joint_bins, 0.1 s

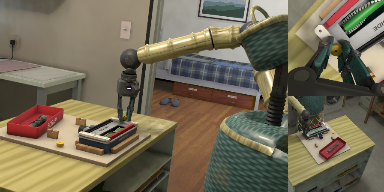R joints 139 22 40 94 -44 -68 73, 773 -109 94, 0 0 -100, 51 86 0, 21. Torso joints 440. Camera -547 1063 575, 70 -68 -22, -67 -73 11

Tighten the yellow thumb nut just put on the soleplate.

133 121 118 128 139 133 164 1 128
